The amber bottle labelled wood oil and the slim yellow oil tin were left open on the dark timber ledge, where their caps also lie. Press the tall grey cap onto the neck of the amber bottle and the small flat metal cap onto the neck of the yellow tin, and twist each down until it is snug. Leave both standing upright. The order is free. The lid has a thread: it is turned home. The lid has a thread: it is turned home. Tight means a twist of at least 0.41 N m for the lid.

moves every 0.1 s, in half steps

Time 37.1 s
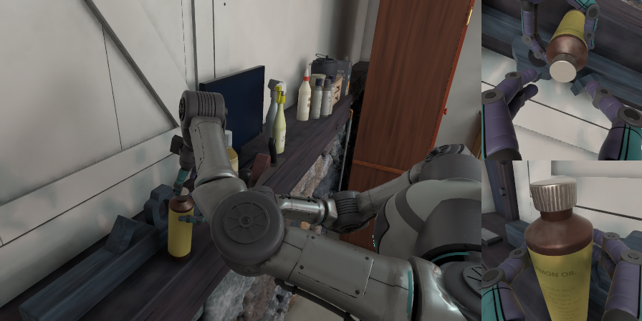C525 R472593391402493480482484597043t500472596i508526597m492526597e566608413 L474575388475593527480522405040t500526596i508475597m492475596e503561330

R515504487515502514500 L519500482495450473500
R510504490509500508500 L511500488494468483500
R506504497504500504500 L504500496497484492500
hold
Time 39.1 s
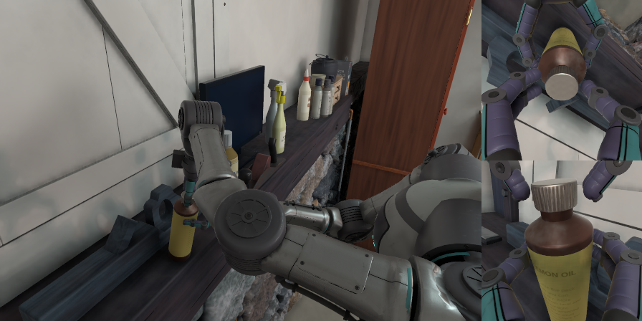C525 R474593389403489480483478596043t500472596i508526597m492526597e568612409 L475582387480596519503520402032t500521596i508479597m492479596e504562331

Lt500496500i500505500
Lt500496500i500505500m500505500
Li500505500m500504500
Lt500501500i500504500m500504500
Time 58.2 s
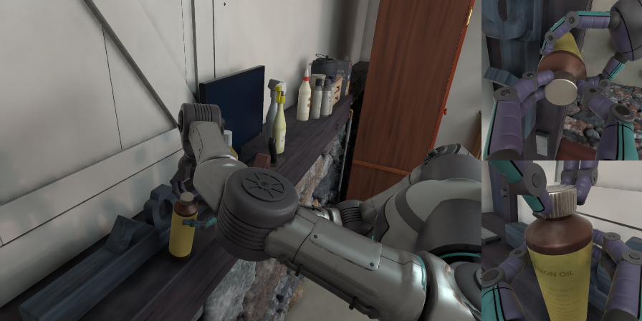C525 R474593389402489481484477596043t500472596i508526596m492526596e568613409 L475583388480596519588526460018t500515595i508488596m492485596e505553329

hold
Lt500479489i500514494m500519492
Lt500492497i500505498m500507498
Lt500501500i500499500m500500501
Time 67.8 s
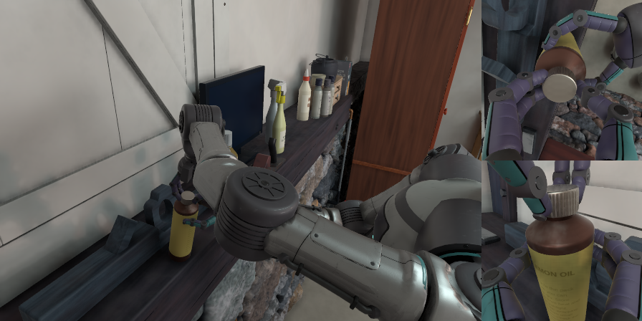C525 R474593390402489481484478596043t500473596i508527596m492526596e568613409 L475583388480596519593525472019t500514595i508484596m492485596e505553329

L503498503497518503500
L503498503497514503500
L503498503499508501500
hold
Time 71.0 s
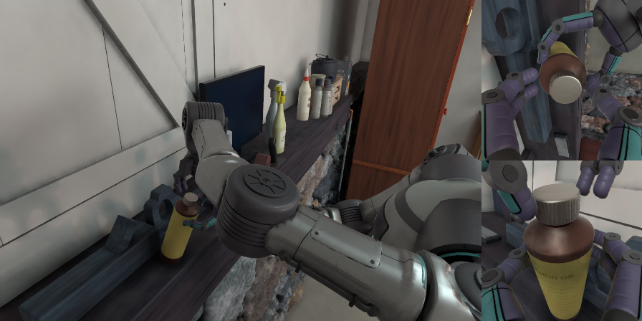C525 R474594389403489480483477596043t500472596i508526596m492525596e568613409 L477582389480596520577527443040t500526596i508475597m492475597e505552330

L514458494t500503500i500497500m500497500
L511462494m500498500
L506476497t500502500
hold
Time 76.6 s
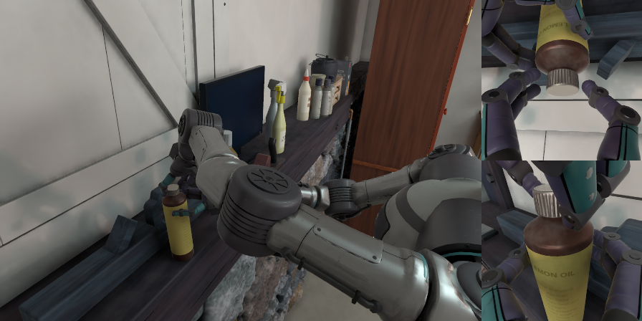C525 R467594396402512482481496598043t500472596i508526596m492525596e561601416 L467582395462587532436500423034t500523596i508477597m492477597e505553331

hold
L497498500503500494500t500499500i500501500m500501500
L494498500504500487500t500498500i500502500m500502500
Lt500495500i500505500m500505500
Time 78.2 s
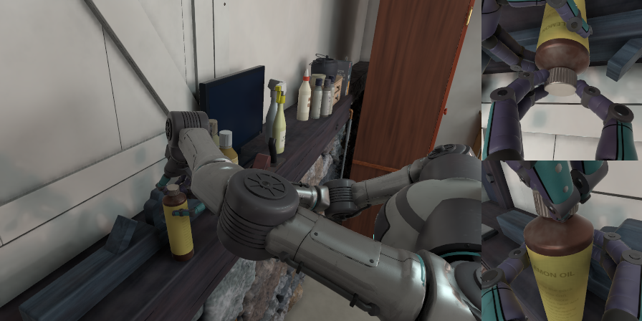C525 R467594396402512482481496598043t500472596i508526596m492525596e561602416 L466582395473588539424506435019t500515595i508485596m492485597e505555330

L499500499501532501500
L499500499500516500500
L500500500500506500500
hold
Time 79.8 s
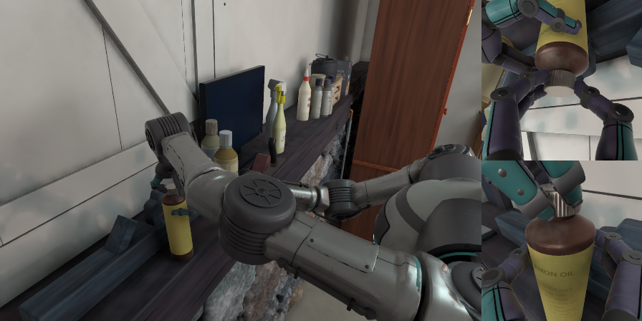C525 R467594396402512483482496598043t500472596i508527596m492526596e561602415 L466583395487587548407506464018t500514595i508485596m492484597e505557332

hold
hold
L497500503501512501500
L497500503501520501500
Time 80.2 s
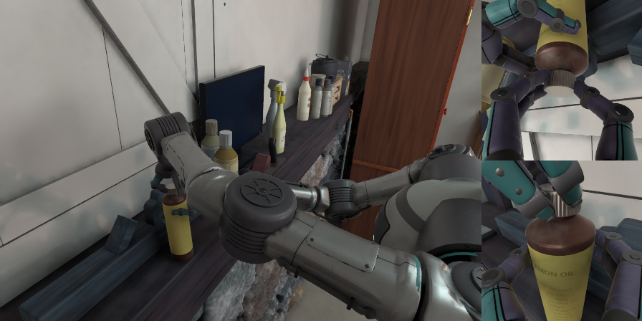C525 R467594396402512483482497598043t500473596i508527596m492526596e561602415 L466582395488587549406506467018t500514594i508485596m492483597e505557333

Rt500530489i500470491 Lt500475486m500527486
L500502503500506500500
L500500503
hold
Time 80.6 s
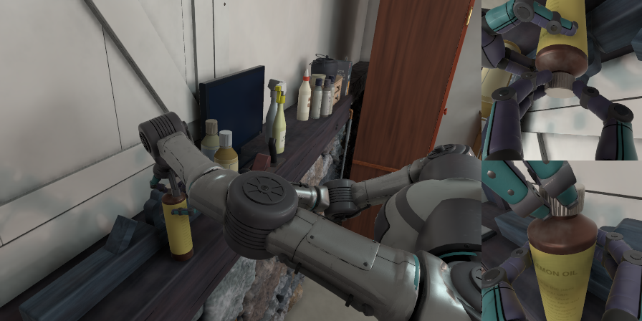C525 R467594397402512483482497598043t500474596i508528596m492527596e561602416 L466583395492587549404506472017t500513594i508487596m492483597e506557334

Lt500481491i500516493m500522490
Lt500493498i500506498m500508498
Lt500501500i500499500m500499500
hold
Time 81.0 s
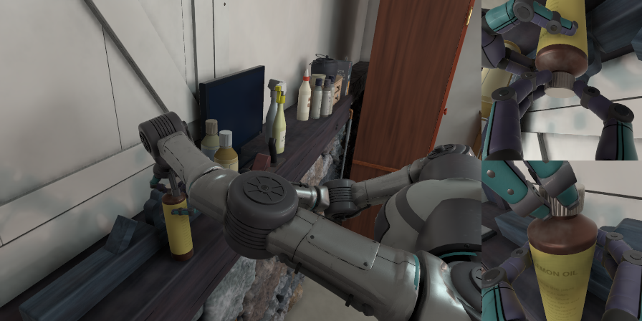C525 R467594397402512482482497598043t500474596i508528596m492527596e561602416 L466582395492587549404506473019t500515595i508486596m492482597e506557334

Li500499500
Lt500500499i500499500m500499500
Lt500501500i500498500m500497500
Lt500506500i500493500m500494500
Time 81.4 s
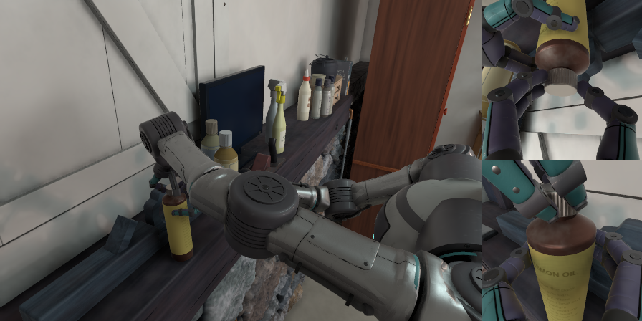C525 R467594396402512482481496598043t500473596i508527596m492527596e561602416 L466582395492587549404506473024t500518595i508483596m492481597e506557335

Lt500508501i500491500m500495500
Lt500508501i500494500
Lt500503501
hold
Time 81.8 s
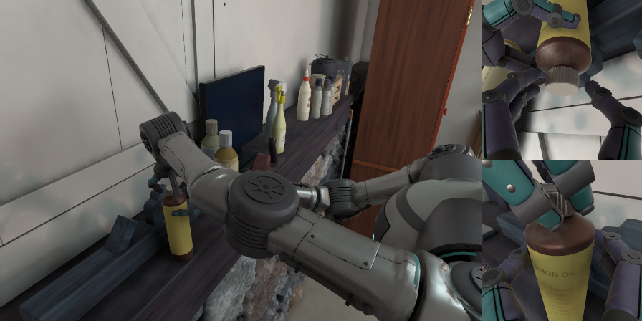C525 R467594396402512482481496598043t500472596i508527597m492526596e561602416 L466583396492587549404506473038t500525596i508476596m492476597e506557335

L500500500500498500500
R500506500500500500500 L500500500499488501500
R503506500499500501500 L503500500496478502500t500499500m500501500
R504506501497500503500 L504500498496472502500i500501501
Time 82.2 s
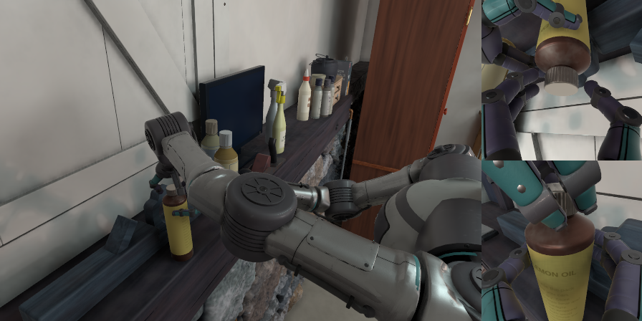C525 R467594396402511482481496598043t500472596i508527597m492526596e562602416 L466583396487587547407505464037t500525596i508476596m492476597e505557333

R504506501499500504500 L506498500497468503500i500500501
R504508501 L507498501497466503500i500501500
R504506501500500503500 L507500501497466503500
R504506501 L506500500500466503500
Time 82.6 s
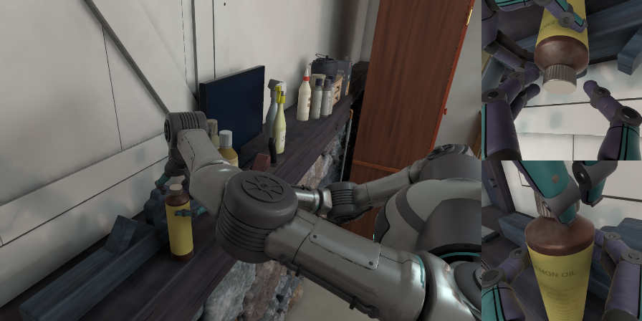C525 R469594396402508481481496598043t500472596i508527597m492526596e563604416 L468582396474588540419502442036t500524596i508477597m492477597e505554330

R504506501499500501500 L506500500500468503500
L506500500500470503500
L506500500502474504500
L503498500500484503500
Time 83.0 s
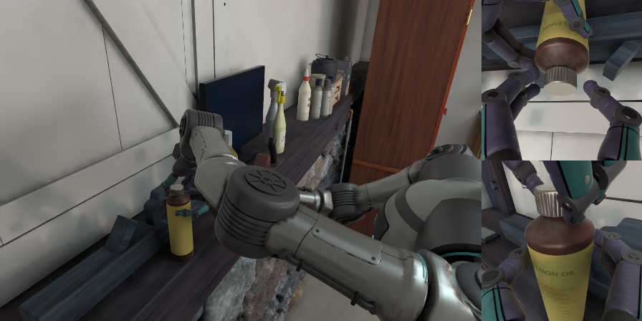C525 R469594396402506481481496598043t500472596i508527597m492526596e564604416 L468583395463587533434500425036t500524596i508477597m492477597e505552330

R501506501
L500500500
hold
Lt500498500i500502500m500502500
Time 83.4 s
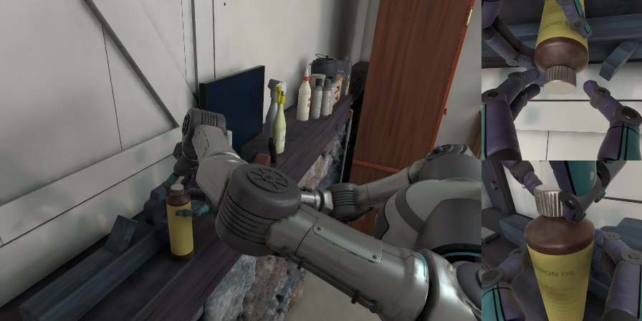C525 R469594396402506481481496598043t500472596i508527597m492526596e564604416 L468582395462587532436500424036t500524596i508477597m492477597e505552330

Lt500495500i500505500m500506500
Lt500495500
Lt500495500i500505500m500506500
Lt500495500i500505500m500506500
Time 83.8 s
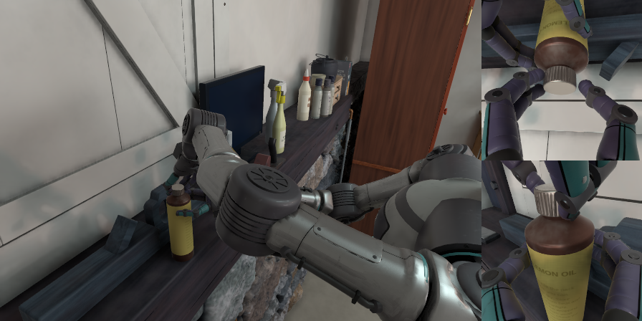C525 R469594396402506481481496598043t500472596i508526597m492526596e564604416 L468582395462587532435500424026t500519596i508481597m492482597e505552330

Lt500495500i500505500m500506500
L500500500t500495500i500499500m500501499
Lt500493498i500505499m500507498
Lt500482492i500515495m500516494
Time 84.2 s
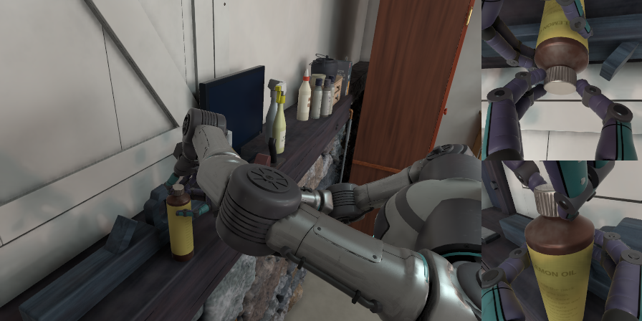C525 R469594396402506481481496598043t500472596i508526597m492526596e564604416 L469582395462587532435500424023t500516597i508482597m492483597e505552330

Lt500473484i500524490m500525489
L500500500500504500500t500472482i500524489m500526487
L500500500500518500500t500472482i500524489m500526487
L500500500500532500500
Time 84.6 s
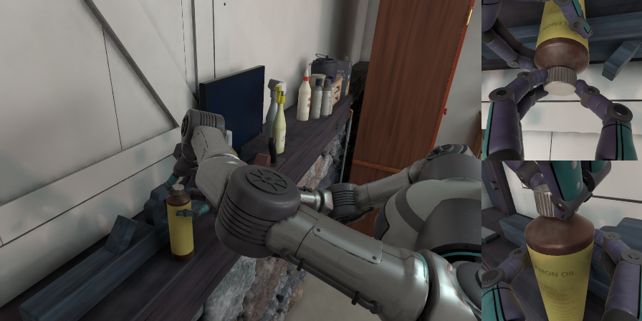C525 R469594396402506481481496598043t500472596i508526597m492526596e564604416 L469583395464587535431500428019t500515596i508484596m492485597e505553330

L500500500500530500500
L500500500500522500500
L500500500500514500500
hold
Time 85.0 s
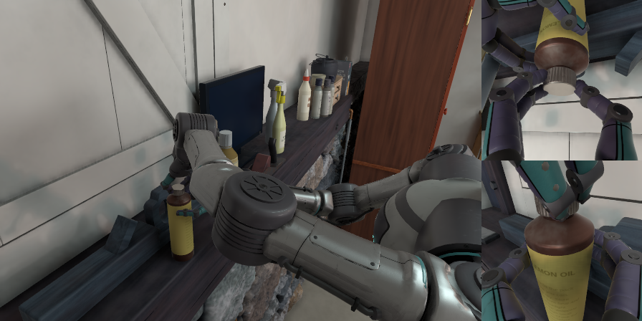C525 R469594396402506482481496598043t500472596i508526597m492526596e564605416 L469583396470587540420500440019t500514595i508484597m492485597e504554328

hold
L500500500499512501500
L500500500499520501500
L499500499501516501500
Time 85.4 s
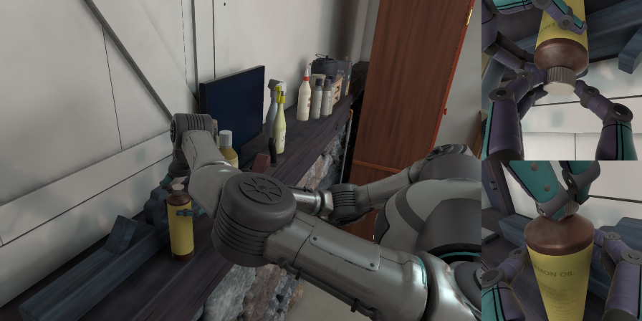C525 R469594397402506482482496598043t500472596i508526596m492526596e564605415 L469583396473587542416500446019t500514595i508484597m492484597e504554328

hold
hold
hold
L500502503500508500500
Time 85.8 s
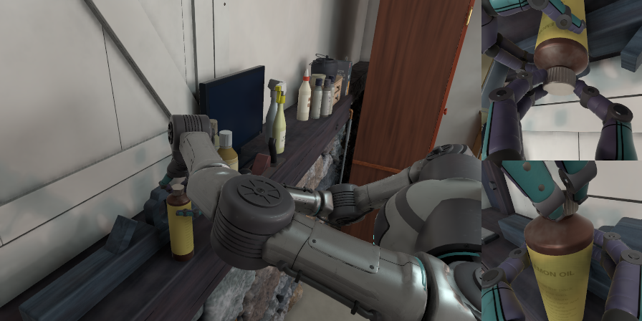C525 R469594397402506482482496598043t500472596i508526596m492526596e564605415 L468583395474586543414500448019t500514595i508484597m492484597e504555327

L500502503500514500500
L499500501
L499502501499506501500
Lt500474484i500526487m500527486
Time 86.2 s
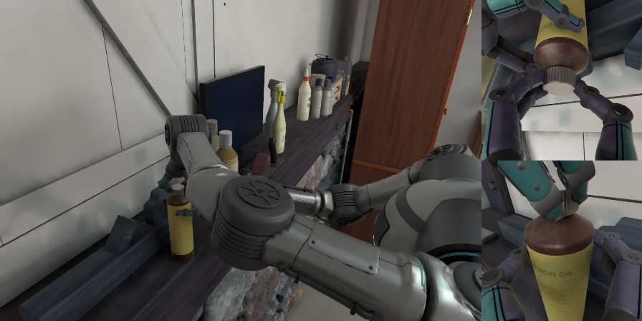C525 R469594397402506482482496598043t500472596i508526596m492525596e564605415 L468583396476586545412500453019t500514595i508483597m492485597e504555328

Rt500532488i500473491
L500500500500504500500m500525487
L499500499500522500500
L500500497500538500500
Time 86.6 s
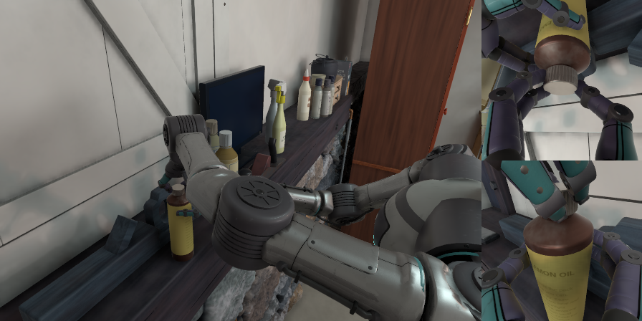C525 R469594396402506482481496598043t500472596i508526596m492525596e564605415 L468583396480586546408500460018t500514595i508484597m492487597e504556328

L498500496499538501500m500522488
L497500497499530501500
Rt500534488i500475492m500475492 Lt500473483m500519489
Lm500516492
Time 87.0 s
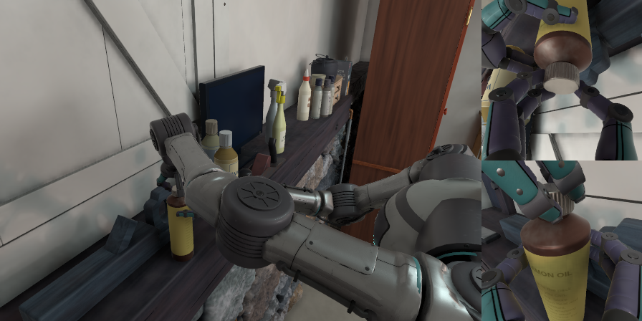C525 R469594396402506481481496598043t500470596i508524596m492524596e564605415 L469583396490586549402500480015t500514595i508484596m492491596e504557330

L498500496500502500500
hold
hold
L497500492499512501500
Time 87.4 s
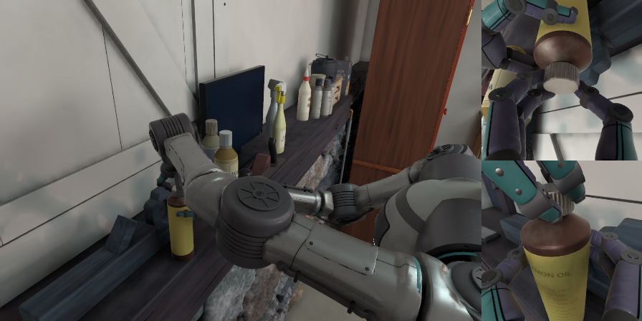C525 R469594396402506481481496598043t500470596i508524596m492524596e564605415 L469583396490586550402500481015t500514595i508484596m492491596e504557330

L497500486499520501500
Ri500477493m500476492 L497500489500514500500t500474484i500527486
L497502492500506500500
Ri500480494m500479493
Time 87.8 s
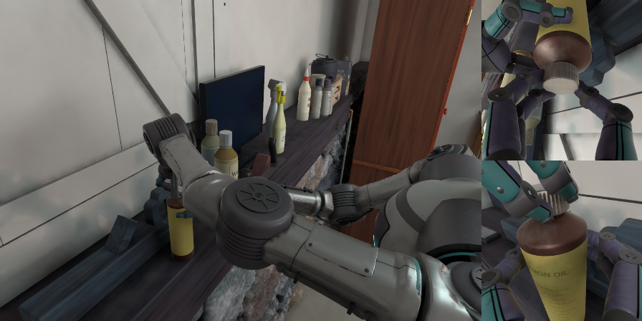C525 R469594395402506481481496598043t500468596i508522596m492522596e564605415 L469583395495586551400500490015t500514595i508483596m492491596e504557330

hold
Lt500479490i500522491m500511495
Lt500492497i500508498m500504498
Lt500501500i500500501m500500499
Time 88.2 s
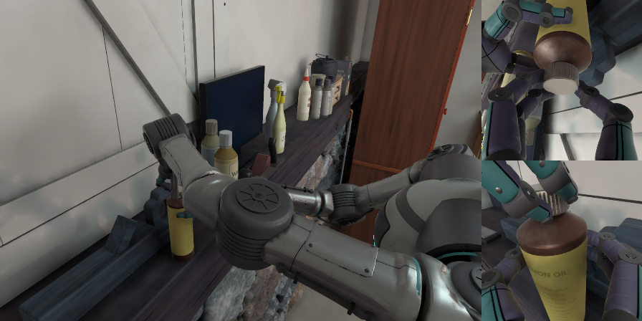C525 R469594395402506481481496598043t500468596i508522596m492522596e564605415 L469583395495586551400500491016t500514595i508483597m492490596e504557330

Li500499500m500500499
Lm500500499
Lt500499499i500499499
Lt500501499i500497499m500501499
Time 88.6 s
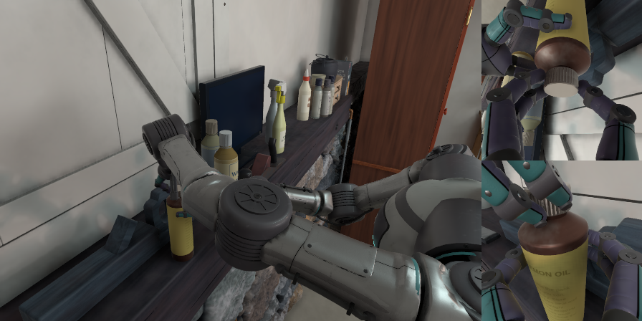C525 R469594396402506481481496598043t500469596i508523596m492523596e564605415 L469583395495586550400500491023t500517595i508481597m492485597e504557330

Lt500506500i500494500m500495499
Lt500508500m500491499
Rt500535487i500476492m500476492 Lt500507501m500490500
Lt500503501i500499500m500493500
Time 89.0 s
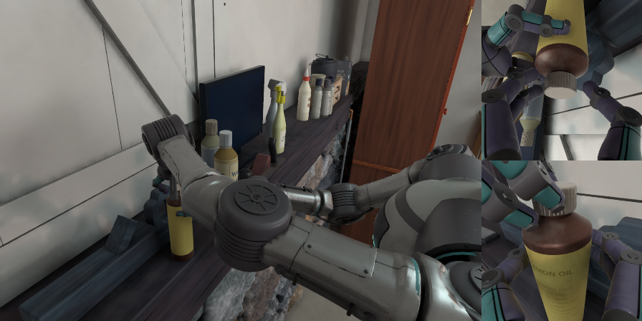C525 R469594396402506481481497598043t500471596i508525596m492525596e564604416 L468583394495586550400500491036t500524595i508476597m492478596e504557330

L500498500m500498501
L500498500500498500500t500499500m500501500
L501500501497482500500
L500500503496466499500t500499500i500501500
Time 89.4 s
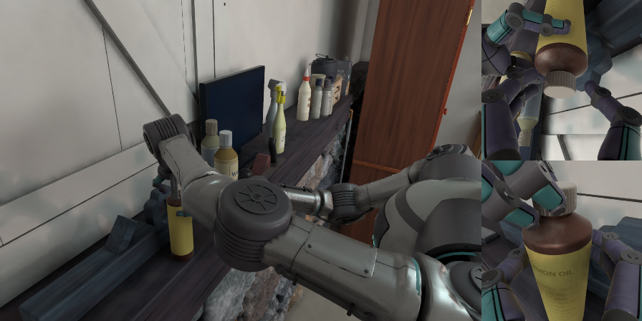C525 R469594396402506481481497598043t500471596i508525596m492525596e564604416 L468583394492587549401500485037t500525596i508476597m492476597e504557329

L502498504496456499500m500501500
L502498507497450500500
L500498506500446500500
L502498504501446501500
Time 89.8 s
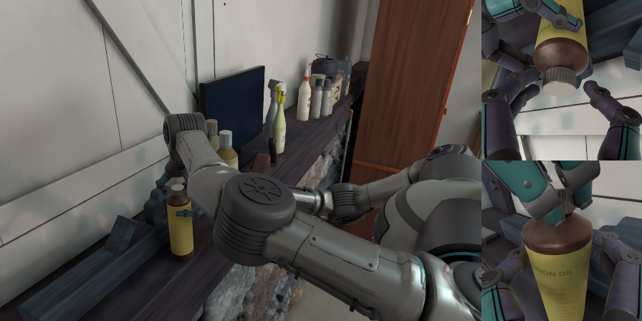C525 R469594396402506481481497598043t500471596i508525596m492525596e564604416 L468583395476588542413500450036t500524596i508477597m492477597e504554329

L502500504503452503500
L502500504504460501500
L500500503503476500500
hold
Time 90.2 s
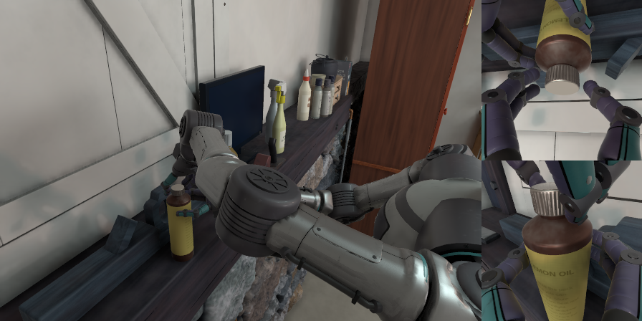C525 R469594396402506481481497598043t500471596i508525596m492525596e564604416 L468583396464587535431500428036t500524596i508477597m492477597e505552330

hold
hold
L501498499t500497500i500502500m500502500
L503498497t500492498i500506499m500506499
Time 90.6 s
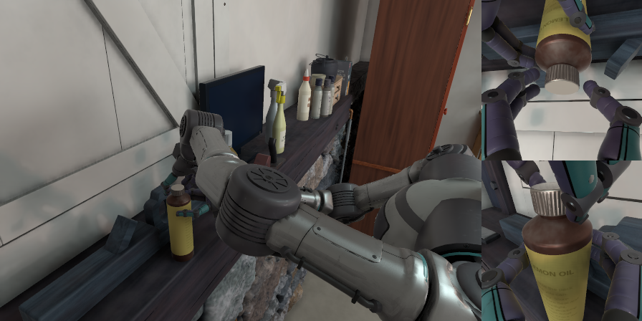C525 R469594396402506481481497598043t500471596i508525596m492525596e564604416 L468583396464587534431500427035t500524596i508477597m492477597e505552330

Lt500497500i500503500m500503500
Lt500496500i500505500m500505500
Lt500497501i500504501m500504501
Lt500496500i500505500m500504500
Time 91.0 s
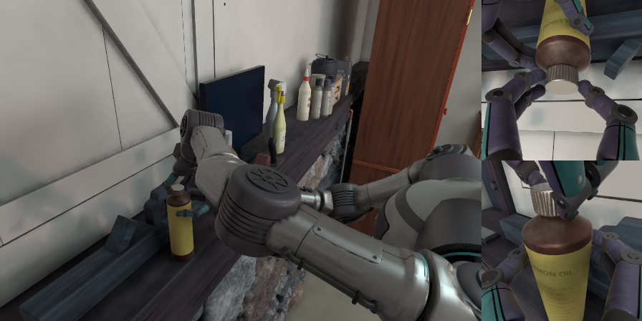C525 R469594396402506481481497598043t500471596i508525596m492525596e564604416 L468582396464587534431500427025t500518596i508482597m492482597e505552330

Lt500501500i500503500m500505500
Lt500501500i500500499m500505500
Lm500503500
Lt500487496i500510497m500508497
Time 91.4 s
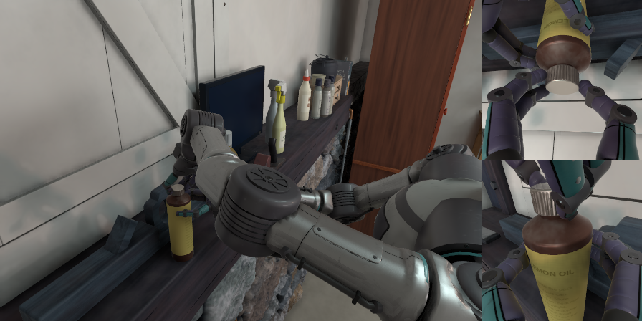C525 R469594396402506481481497598043t500471596i508525596m492525596e564604416 L469582396464587534431500427024t500519596i508482597m492485597e505552330

Lt500478490i500517494m500515493
L500500500500504500500t500485495i500512497m500510496
L500498497500524500500t500483493i500514495m500512495
L503498494500544500500t500481491i500516494m500514494
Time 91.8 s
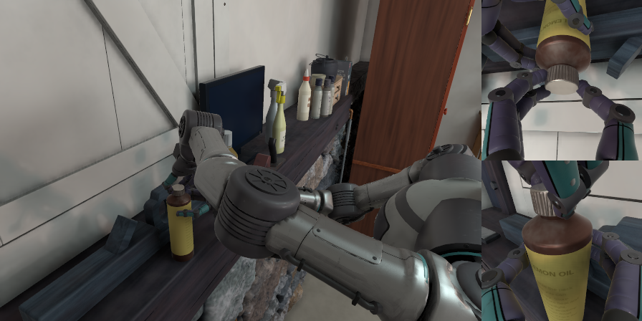C525 R469594396402506481481497598043t500471596i508525596m492525596e564604416 L469582396467587537426500433020t500516595i508484596m492486596e505553329

L503500491500544500500t500479490i500518493m500516493
L501500493500534500500t500477488i500520492m500519492
L501500496500518500500t500475486i500522490m500520490
Lt500473484i500524488m500521489
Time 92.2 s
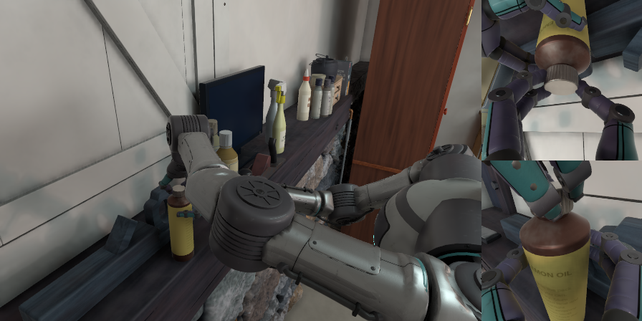C525 R469594396402506481481496598043t500470596i508524596m492524596e564605415 L469583395477586545412500453019t500515595i508484596m492487596e503554326

hold
Li500525488
L501498496499504501500t500474485
L501498493499514501500
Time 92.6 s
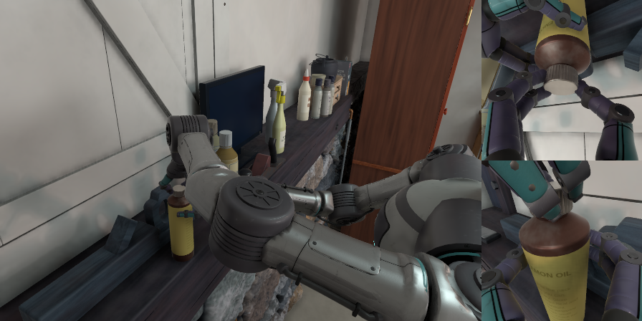C525 R469594396402506481481496598043t500470596i508523596m492523596e564605415 L469582395477586545411500454018t500515595i508484596m492487596e503554326

L501500490500522500500
Rt500535488i500478494m500478493 L501500490500516500500
hold
hold
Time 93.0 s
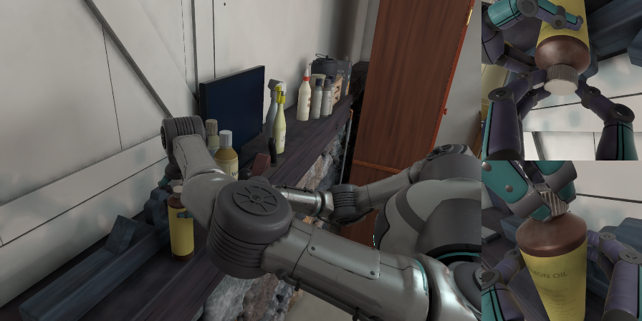C525 R469594396402506481481496598043t500468595i508522595m492522595e564605415 L469582394481586548407500463018t500515595i508484596m492487596e502555325

R496506507499500499500
hold
R497506506
hold
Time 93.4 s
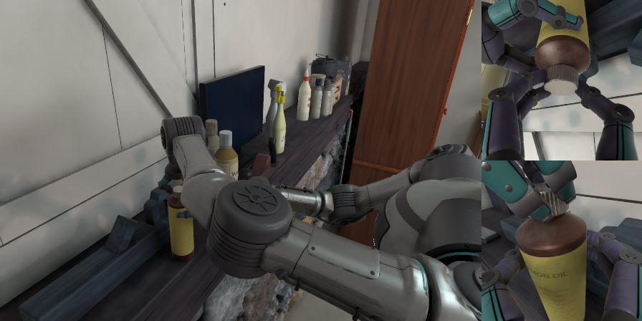C525 R469594396402506481481496598043t500468595i508522595m492522595e564605415 L469582394481586548407500463018t500515595i508484596m492487596e502555325

L500500497497502500500
L500500497497508500500
L500500497500512500500
L500500497500508500500
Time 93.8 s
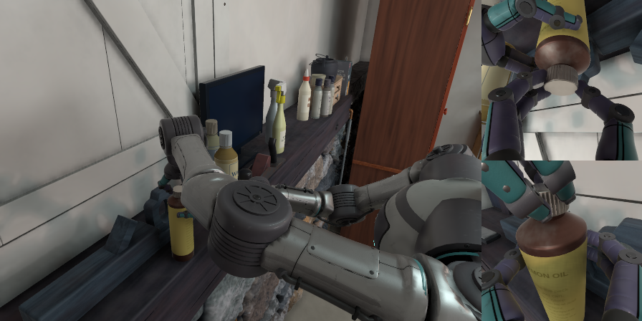C525 R469594396402506482481496598043t500468595i508522595m492522595e564605415 L469582394484586548406500467018t500515595i508484596m492487596e503555325

hold
hold
L500500497497508500500
L498500496499514501500
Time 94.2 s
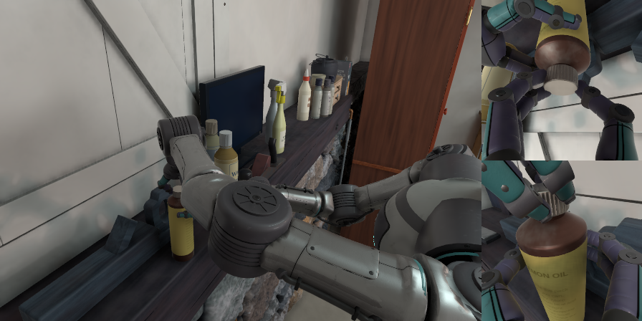C525 R469594396402506482481496598043t500468595i508522595m492522595e564605415 L469582394485586548405500470018t500515595i508484596m492487596e503556326

L498500496499512501500
hold
hold
Ri500481495m500480495 Lt500475485i500527486m500517491
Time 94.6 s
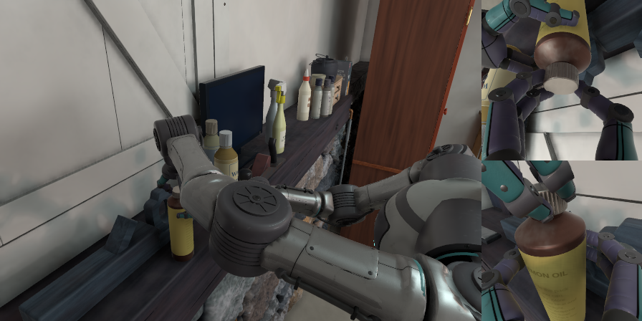C525 R469594395402506481481496598043t500467595i508521595m492521595e564605415 L469582394487586549403500474017t500514595i508483596m492490596e503556326

Lt500480490i500521491m500513494
Lt500493497i500508498m500505498
Lt500501500i500499500m500499500
hold
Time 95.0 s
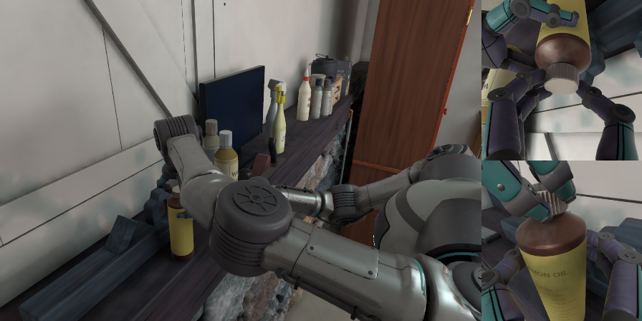C525 R469594396402506481481496598043t500468595i508522596m492522596e564605415 L469582394487586549403500475020t500517595i508483597m492488597e503556326

Li500499500m500500499
Ri500478493m500478493 Lt500499500
Lt500501500i500497500m500501499
Lt500505500i500494500m500496499
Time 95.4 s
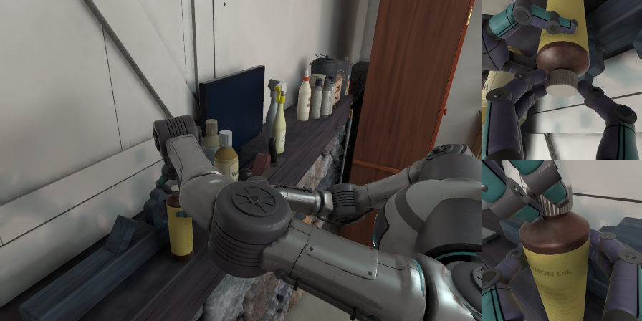C525 R469594396402506481481497598043t500469596i508523597m492523597e564605415 L469583394487586549403500475025t500519596i508482597m492483597e503556326

Lt500506500i500495500m500494499
Rt500535488i500476492m500476492 Li500497500m500493499
Lt500502500m500496500
hold
